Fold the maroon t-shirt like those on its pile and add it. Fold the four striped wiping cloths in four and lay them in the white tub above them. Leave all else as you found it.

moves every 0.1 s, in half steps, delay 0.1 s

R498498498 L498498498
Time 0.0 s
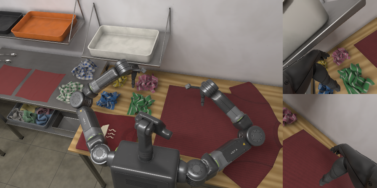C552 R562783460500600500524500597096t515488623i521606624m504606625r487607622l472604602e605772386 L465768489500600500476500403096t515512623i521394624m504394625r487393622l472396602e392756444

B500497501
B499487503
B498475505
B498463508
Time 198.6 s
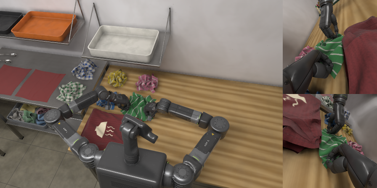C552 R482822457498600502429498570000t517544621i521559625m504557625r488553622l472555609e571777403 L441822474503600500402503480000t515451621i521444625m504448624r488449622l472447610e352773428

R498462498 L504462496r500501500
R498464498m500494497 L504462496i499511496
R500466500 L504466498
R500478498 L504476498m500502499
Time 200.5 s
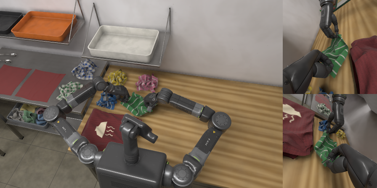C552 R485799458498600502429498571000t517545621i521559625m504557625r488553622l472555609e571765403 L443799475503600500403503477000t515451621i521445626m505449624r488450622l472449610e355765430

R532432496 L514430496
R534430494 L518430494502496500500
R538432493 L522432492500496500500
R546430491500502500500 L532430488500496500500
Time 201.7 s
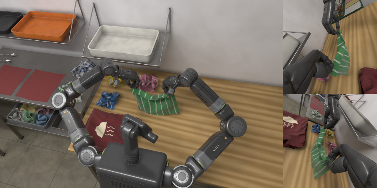C552 R516760453498600502431497572000t517545621i521559625m504557625r488553622l472555609e583751387 L466760468503600500405502469000t515451621i521445626m505448624r488450622l472449610e376744439

R574464475 L564464471502496500500
R578468469500502500500 L568468467502496498500
R581470463 L573470461500496498500
R583472459 L575472455500496500500
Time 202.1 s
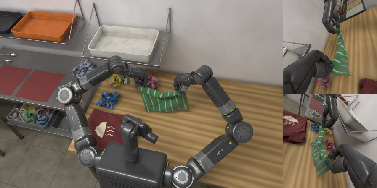C552 R531754448498600502432497573000t517545621i521559625m504557625r488553622l472555609e588752379 L480754462503600501406503467000t515451621i521445626m505448624r488450622l472449610e387737440

R581476455e525502452 L575476451500496500500e564462497
R581480453500502498500 L573480449e562462493
R577486451 L569486449500496498500
R569488453 L565490449500496498500
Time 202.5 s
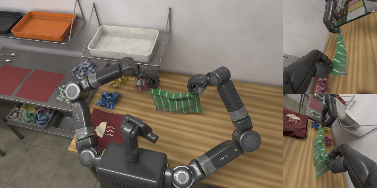C552 R548750440498600502432497574000t517545621i521559625m504557625r488553622l472555609e593753369 L495750453502600501406502465000t515451621i521445626m505448624r488450622l472449610e399730439

R563494453498502500500 L559494451500494500500
R557496449 L555494449
R553496445 L551496445500496500500e548472483
R549494443 L547496441500496498500
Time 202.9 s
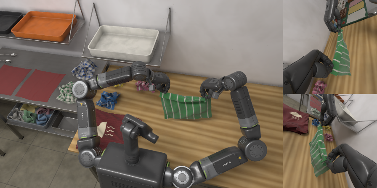C552 R561749430498600502433497574000t517545621i521559625m504557625r488553622l472555609e596756360 L507749443502600501408502462000t515451621i521445626m505448624r488450622l472449610e410725437

R543494445500502498500 L541496445500494498500
R531496454 L531498456
R518498470 L518498472
R506498486 L506498488
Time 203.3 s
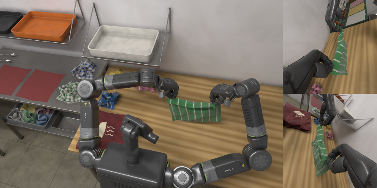C552 R569749421499600502434497575000t517545621i521559625m504557625r488553622l472555609e598758353 L515749434503600501409503459000t515451621i521445626m505448624r488450622l472449610e416721434

L500498496
R496496500500500500500
hold
hold
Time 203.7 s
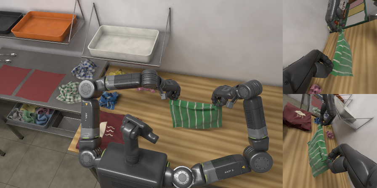C552 R570749420499600502434498575000t517545621i521559625m504557625r488553622l472555609e598758353 L516749433503600500409503459000t515451621i521445626m505448624r488450622l472449610e416721434

hold
R496498498 L496498500
R494498498 L492498500
hold
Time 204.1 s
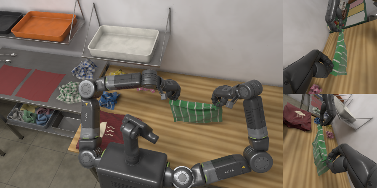C552 R570749420498600502434498575000t517545621i521559625m504557625r488553622l472555609e598758353 L516749433503600501409503459000t515451621i521445626m505448624r488450622l472449610e416721434

hold
hold
hold
hold
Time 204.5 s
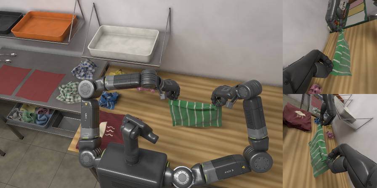C552 R570749420498600502434498575000t517545621i521559625m504557625r488553622l472555609e598758353 L515749433503600500409503459000t515451621i521445626m505448624r488450622l472449610e416721434

hold
hold
hold
hold
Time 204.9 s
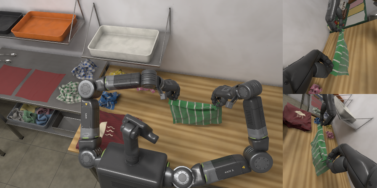C552 R570749420498600502434498575000t517545621i521559625m504557625r488553622l472555609e598758353 L515749433503600500409503459000t515451621i521445626m505448624r488450622l472449610e416721434

hold
hold
hold
hold
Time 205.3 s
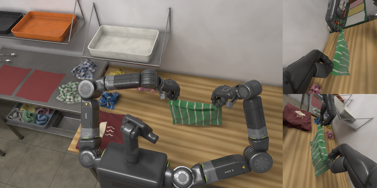C552 R570749420498600502434498575000t517545621i521559625m504557625r488553622l472555609e598758353 L515749433503600500409503459000t515451621i521445626m505448624r488450622l472449610e416721434

hold
hold
hold
hold
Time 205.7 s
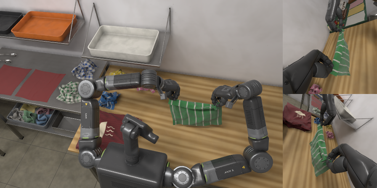C552 R570749420498600502434498575000t517545621i521559625m504557625r488553622l472555609e598758353 L515749433503600500409503459000t515451621i521445626m505448624r488450622l472449610e416721434

hold
hold
R490510502500502500500 L492508500502498500500
R484526504502504500500 L484520504502496500500
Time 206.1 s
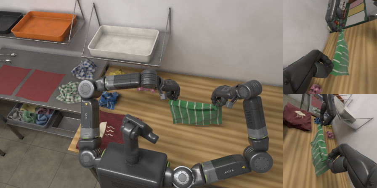C552 R569749420498600502434498575000t517545621i521559625m504557625r488553622l472555609e598758352 L515749433503600501409503459000t515451621i521445626m505448624r488450622l472449610e415721434

R478548510502506502500 L476534510500494498500
R474560516502508502500 L472544516500494498500
R474564522502510502500e506522474 L474550522502492498500e468518514
R478564524502510502500e504518476 L476552526502492498500e472516512
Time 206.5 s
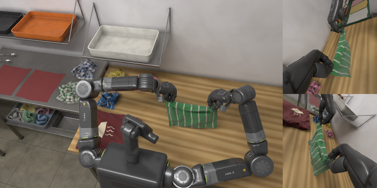C552 R565761423497600503438496578000t517545621i521559625m504557625r488553622l472555609e600763348 L511758436504600502411504455000t515451621i521445626m505448624r488450622l472449610e410724437

R486562528504510502500 L482554530502492496500e476518512
R490560532504510502500 L488556534502492496500
R493560542504510502500 L493558544502490496500
R497556552506510502500 L497556554502490496500
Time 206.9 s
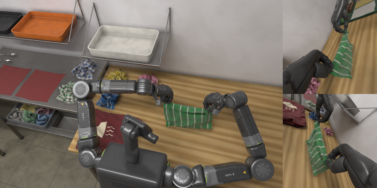C552 R563773430496600505444494582000t517545621i521559625m504557625r488553622l472555609e600766346 L509769443506600503414507450000t515451621i521445626m505448624r488450622l472449610e406729439

R501556560506510502500 L499560564504490496500m500503499
R503556566504510502500 L501560570504490496500
R505554570504510502500 L505560574504490496500e504538520
R507552570506510502500e496510534 L507560576502490494500e508536518
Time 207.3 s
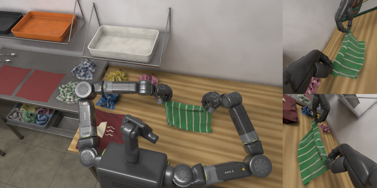C552 R564785443495600508450490586000t517545621i521559625m504557625r488553622l472555609e600770351 L509781457508600506418510444000t515451621i521445625m505449624r488450622l472449610e405736444

R507550570506510502500 L509558576502490494500
R509548568506510502500 L509556574504490494500
R509552566506510502500 L509558570504490496500
R509552564506510502500 L509558568504490496500
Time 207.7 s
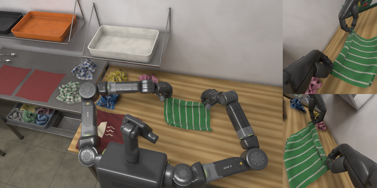C552 R566795457494599512456487589000t517545621i521559625m504557625r488553622l472555609e598772359 L512793472511599508422513439000t515451621i521445625m505449624r488450622l472449610e408744447

R509550562506510502500 L509556566504490496500e522536512
R511550562506510500500 L511556566504490496500e524534510
R511548562506510500500 L511554566504490494500
R511546560506512502500 L511554564504488494500
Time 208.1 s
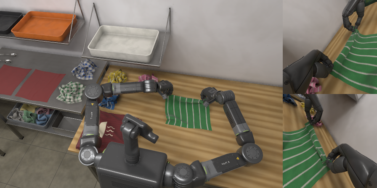C552 R568806470493599515462483591000t517545621i521559625m504557625r488553622l472555609e596777366 L514805486513599511427517434000t515451621i521445625m505449624r488450622l472449610e412751450

R509542558506512502500e485514540 L511550562506488496500
R509538556506510500500 L511542560506490496500
R511530554504508500500 L511534556504492496500
R511526550502508500500 L509528552502492498500
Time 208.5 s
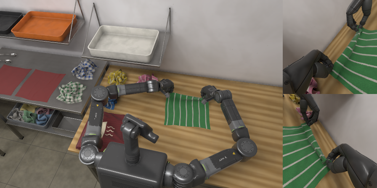C552 R570814482493598519468480593000t517545621i521559625m504557625r488553622l472555609e593779374 L517814499514598514432520430000t515452621i521445625m505449624r488450622l472449610e418759451

R509522548502506500500 L511524548e538524499
R509520544502504500500 L511520546502496500500
R507512536502504500500 L507512538502496498500
R504506524 L504506526500496498500
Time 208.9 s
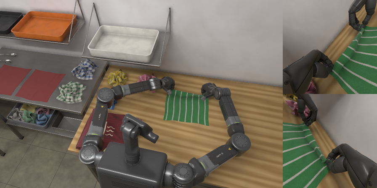C552 R573819491493598519472479594000t517545621i521559625m504557625r488553622l472555609e589782382 L519819508514598515434521428000t515452621i521445625m505449624r488450622l472449610e424764451

R500500512 L500500512
L500498502
hold
hold
hold
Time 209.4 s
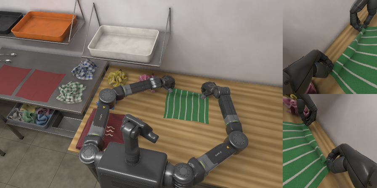C552 R573819493494598520472479594000t517545621i521559625m504557625r488553622l472555609e588782383 L519819510514598515435521427000t515452621i521445625m505449624r488450622l472449610e426765451

Rt500508497i499491497m500496498 Lt502491496i499510496m500502499l500499500
Rt500505498i499492497 Lt501499500i499505498m500499500r500497500l500496500
Rt499503499i500493498m500497498 L498496498t500508502i500500499m500495501r500493500l500494500
Rt499502500i500494499m500498499l500499500 Lt500512503i500498500m500494502r500492500l501494500
R498496500t499501500 Ll500495500
Rt499501500i500495499
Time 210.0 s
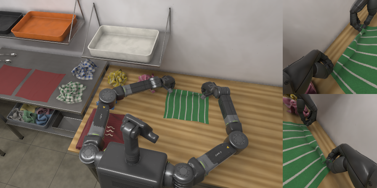C552 R573819493494598520472479594000t516543622i521558625m504557625r488553622l472555609e588782383 L519819510514598515435521427001t515460623i521444625m504444625r488444622l473443609e426765451

Rt499501500i500497499r500501500l500501500 Lt500505501i500496500m500497500r500497500l500495500
Rt499497501i500499499m500501500r500503500l500504500 L498496500i500497500r500497500
Rt499493502i500502500m500503501r500507500l500506500
Rt499492501i500503500r500507500l500506500
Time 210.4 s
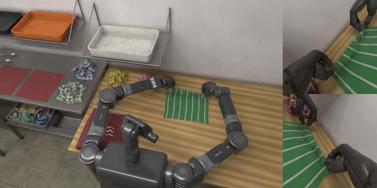C552 R573819493494598520472479594001t515541623i521557625m504557625r488555622l472557609e588782383 L520819510514598515435521427010t515466625i521440625m504441625r488440622l473438609e426765451

R498496498l500505500
Ri500502500m500501500
Rt500496500i500504500m500504499r500503500l500504500 Lt500503500i500497500m500497500r500497500l500497500
R498496500r500503500
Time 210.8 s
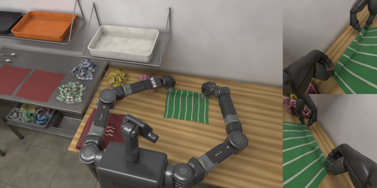C552 R573819493494598520472479594011t515534624i521560625m504560626r488561622l472563609e588782383 L520819510514598515435521427011t515466625i521440625m504440625r488439622l473437609e426765451

Rm500503500
hold
Rt500497500i500503500m500503500r500503500l500503500 Lt501503500i500497500m500497500r500497500l500497500
R498494498 L498496500i500497500
Rm500502500
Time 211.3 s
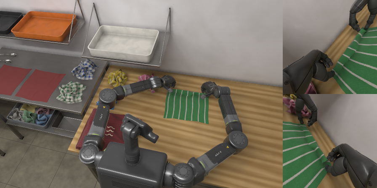C552 R573819493494598520472479594020t514530624i521564625m504564625r488565622l472567609e588782384 L520819510514598515435521427019t515470625i521436625m504436625r488435622l473433610e426765451

hold
hold
hold
R498486498498504498500t501498500i500501500m500501500r500502500l500502500 L496486498500496502500t500502500i500498500m500498500r500499500l500499500
R498476498498508498500t501497500i500503500m500503500r500503500l500503500 L498474496498492502500
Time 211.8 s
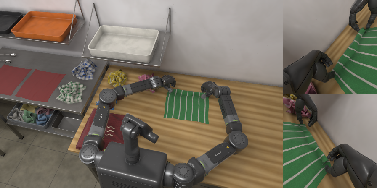C552 R573819493494598519473480594023t515528624i521566625m504566625r488566622l472568609e588781384 L519819510514598515436520426023t515472625i521434625m504434625r488434622l473432609e426764451

R496462496496512498500t500496500i500504500m500504500r500504500l500504500 L498460492498488502500t500504500i500496500m500496500r500496500l500496500
R496458492494516500500 L498458486496486502500t500502500i500499500m500498500r500498500l500498500
R496460488494518500500t500496500i500504500m500504500r500504500l500504500 L496462482494484504500t500505500i500496500m500496500r500495500l500495500
R496472484492518498500e502472498 L496472478494482504500t500502500i500499500m500498500r500498500l500498500
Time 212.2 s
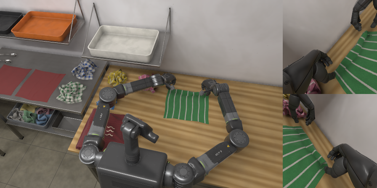C552 R573811492496599517482483597031t515524624i521570625m504570625r488571622l472572609e588777383 L519811508511599514442517420030t515476625i521431625m504431625r488430622l472428610e428759450

R494482478492522498500t500495500i500504500m500504500r500504500l500504500 L496482472494478506500t500505500i500495500m500495500r500495500l500495500
R492488470492524500500t500497500 L495488462494476504500t500501500i500498500m500499500r500499500l500499500e516470490
R491492462492526500500t500495500i500504500m500504500r500504500l500505500 L493494452492474504500t500506500i500494500m500495500r500495500l500495500
R489492456490526500500t500497500l500503500 L491494448492474504500t500502500i500499500m500499500r500499500l500499500
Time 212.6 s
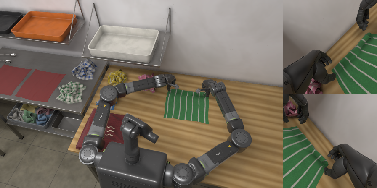C552 R572809486499599512498488599040t515519624i521574625m504574625r487575622l472577609e590773380 L519809502506599510455512411038t515479625i521427625m504427626r488426622l472424610e430754448

R487496458490524500500t500495500i500504500m500504500r500504500l500504500 L491496450492476504500t500506500i500495500m500494500r500494500l500494500
R489500464492522500500t500498500 L491502456492478504500t500501500i500499500m500499500r500499500l500499500
R490514468492520500500t500497500i500503500m500503500r500503500l500503500 L491514462492480504500t500504500i500495500m500495500r500495500l500495500
R492526472494516500500m500502500r500502500 L492524466494484502500t500501500i500498500m500499500r500499500l500499500
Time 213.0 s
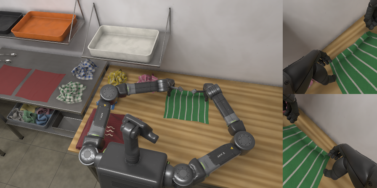C552 R571810479501600506513494599048t515516624i521578625m504578625r487579622l472581610e592772377 L517810492502600506470506405045t515483625i521423625m504423626r488422622l472420610e431751447

R492530478494512500500t500498500i500502500m500502500r500502500l500502500 L492530474496488502500t500503500i500497500m500497500r500497500l500497499
R494524484496508500500 L494524482498490502500
L496514488l500498500
R496504496500502500500
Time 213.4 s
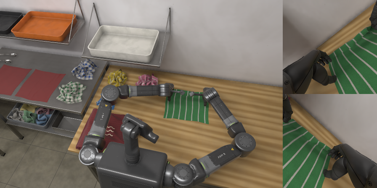C552 R570815475501600503520497598051t514514624i521580625m504580625r487581622l472583610e593773376 L516815489501600504477504403051t515486625i521420625m504420626r488420622l472417609e433752447

L498498498
hold
R498496498
R498504498 L498506498
R498518498 L498518498
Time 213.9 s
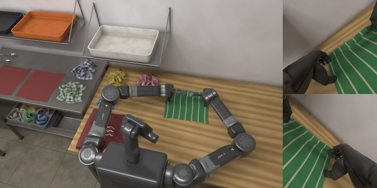C552 R570815475501600503520497598051t514514624i521580625m504580625r487581622l472583610e593773375 L517815489501600504477504403051t515486625i521420625m504420626r488420622l472417610e433753447

R498528498e500506502 L498528496498500500500e506512500
R498528498 L498528498
R498520498500500500500 L496522498
R498516498 L496516498
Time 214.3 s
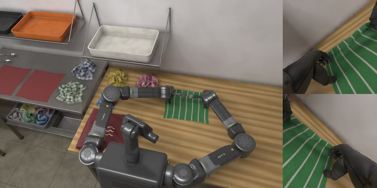C552 R570821475501600503520497598051t514514624i521580625m504580625r487581622l472583610e593775375 L517821488501600503477503403051t515486625i521420625m504420626r488420622l472417610e434755447

R498512498 L496512498
R498508498 L498508500
R498504498 L498506500
hold
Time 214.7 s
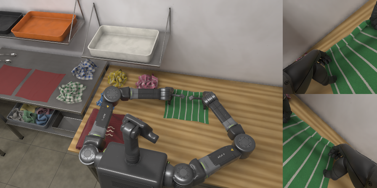C552 R570823475501600503520497598051t514514624i521580625m504580625r487581622l472583610e593776375 L516823488501600503477503403051t515486625i521420625m504420626r488420622l472417610e434756448

hold
Rt501498501 Lt501500500
Rt501502500i500499500m500499500r500495500l501496500 Lt501497500i500502500m500501500r500505500l500504500
Rt501507500i499497500m500498500r500494500l501494500 Lt501492499i500504499m500503499r500506500l500507500
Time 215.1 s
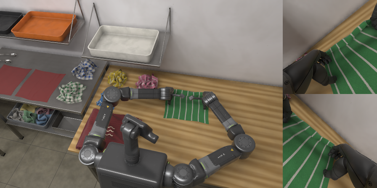C552 R570823475501600503520497598051t515514624i521580625m504580625r487580622l472582610e593776375 L516823488501600503477503403052t515487625i521421625m504420626r488420622l472418610e434756448

R496502500500500500500t500502500i500499500m500499500r500496500l500497500 Lt501487498i500506499m500504499
R498502500t501507500i500497500m500498500r500497500l500497500 Lt501486498i500506499m500504499r500503500l500504500
R498502500t500499500i500500501m501500500r500500499l500499500 Lt501483497i499508499m500505499r500503500l500503500
Rt501506500i500496500m500498500r500498500l500497500 Lt501489499m500505500r500504500l500504500
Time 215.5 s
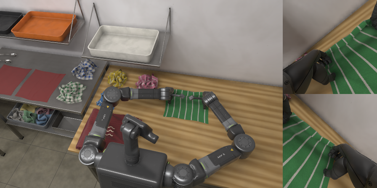C552 R570823475500600503520497598046t515517624i521577625m504578625r487575622l473577610e593776376 L516824488501600503477503403032t515473622i521428624m504425624r488426622l472424610e434756448

Rt500501500i500498500m500498500r500501500l500501500 Lt500496500i500503500r500505500l500504500
Rt501505500i500497499r500497500l500497500 Lt500502502i500501501m500503501r500505500l500505500
Rt501510499i500495500m500497500r500497500l500497500 Lt499504501r500505500l500505500
Ri500495499r500496500 Lt499505501m500502500r500504500
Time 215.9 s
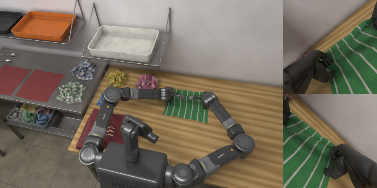C552 R570823475500600503520497598040t515520624i521574625m504576625r487573621l472575610e593776375 L516823488501600503477503403023t516468623i521431625m504429625r488432622l472430610e434756448

Rt501515497i500493499m500496499r500497500l500497500 Lr500502500
Ri500494499m500495499r500496500l500496500 Lt500506501i500498500m500499500r500497500l500497500
Rt500504500i500497500m500497500 Lt500509502i500496501m500497501r500493500l500494500
Rt500498501m500498500r500497500l500497500 Lt500509502i500495501r500493500l500493500
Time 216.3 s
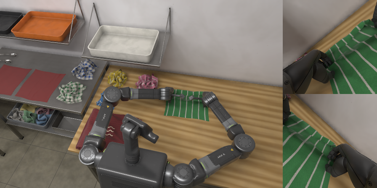C552 R570824475501600503520497598020t516534622i521567624m504571624r487568622l472570610e593776375 L517823489501600503477503403027t515471623i521430625m504429625r488431622l472429610e434756448

Rt500496502r500497500l500497500 Lt500510501m500498500r500495500
Rt500496501m500499500r500497500l500497500 Lt499509501
Rt500495501 Lt499509501
Rr500498500l500498500 Lt500508501
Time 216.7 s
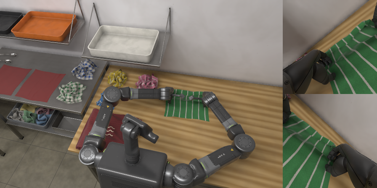C552 R570823475501600503520497598023t516531623i521567625m504570625r488565622l472567610e593776375 L516823489501600503477503403037t515478624i521427626m504427625r488426622l472425610e434756448

Ri500501500r500499500l500499500 Lt500500501i500503499r500505500l500505500
Rt499495502i500502501m500500501r500503500l500503500 Lt501493499i500505499m500501500r500507500l500506500
Rt499493502i500503501r500506500l500506500 Lt501487498i500507499m500503500
Ri500503500m500501500r500507500l500507500 Lt501485497i500507499m500504499
Rt500496501i500499500m500498500r500502500l500502500 Lt501483495i500509498m500505499r500502500l500502500
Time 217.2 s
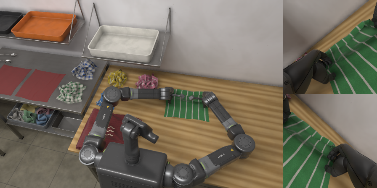C552 R570823475500600503520497598027t515528624i521569625m504570625r487568622l472570610e593776375 L516823488501600503477503403026t515472623i521433625m504429625r488433622l472430610e434756448

Ri500499500 Lt501488497m500505499r500503500l500503500
Rt500496500 Lt500496500i500504500r500503500l500504500
Lt500504502i500500501r500503500l501504500
Rt500499500i500498500m500498500r500497500l500497500 L498498498m500501501r500503500l501504500
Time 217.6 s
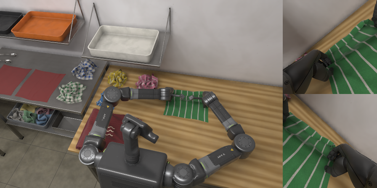C552 R570823475500600503520497598027t515527624i521569625m504568625r488569622l472571610e593776375 L516824488501600503477503403007t516459621i521440624m504434624r488436622l472434610e434756448

Rt500503500m500499500r500494500l500494500 Lt499505502m500501501r500504500
Rt501511498i500495499m500497499 Lt499504502i500498501l500502500
Rt502518495i500492497m500496498 Lt499504502
Rt502518494i500491497m500495498r500498500l501498499 Lt500502500i500500501m500501500r500501500l500502500
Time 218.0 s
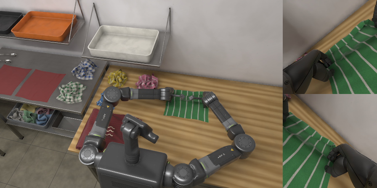C552 R570823475500600503520497598018t516532623i521565625m504566625r488564622l472566610e593776375 L516823488501600503477503403012t516464623i521439624m504435625r488440622l473437610e434756448

Rt501513496i499493498m500496499r500498500l501498500 Lt500501500r500502500
Rm500497500 Lt500502500m500501500
Ri500496499m500498500r500498500l500498500 Lt500497500i500502499m500502500
Rt500505499i500494499m500497500r500497500l500497500 Lt501491497i500506498m500503499
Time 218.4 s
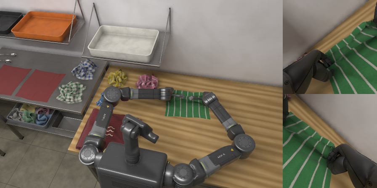C552 R570824475501600503520497598000t517546619i520560623m504561623r488562621l473564610e593776375 L517823488501600503477503403013t515465623i520439625m504436625r488442622l473439610e434756448

Lt501487496i500507498m500504499l500501500
Rt500504499r500498500l500498500 Lt501490497
Rt500507497i500493498m500497499r500497500l500497500 Lt501491497i500505498m500503499r500501500
Lt501490496i500507498m500503499l500502500
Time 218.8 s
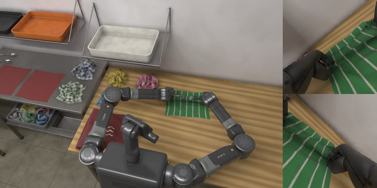C552 R570824475501600503520497598000t517546620i521559624m504559623r488559622l473561609e593776375 L516824488501600503477503403002t516458621i521443624m504439624r488442622l473440610e434756448

Ri500492498m500497500 Lt501490496m500504500r500502500
Lt501490496m500503500
Rt500508497l500499500 Lt501489495i499508497m500503499l500501500
Ri499491497m500497499r500499500 Lt501488495i499509497m500503499r500502500l500502500
Rt500509496r500498500l500498500
Lm500503499
hold
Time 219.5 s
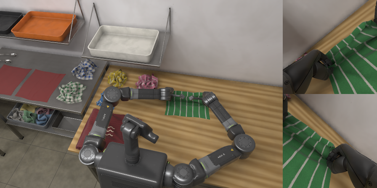C552 R570823475501600503520497598000t516546620i520558624m504557624r488555622l473557609e593776375 L517824488501600503477503403000t516457621i520443624m504442624r488445622l473443610e434756448

Lt501487495
Lm500504499
Rm500497499
Li500510497r500501500l500501500
hold
Rt501510496
Lt501486494i500510496
Lm500504498
Ri500490497 L498500498
R498494498 L498496498
R498488498r500499500l500499500 L498488498
R498476498m500497499 L498476498
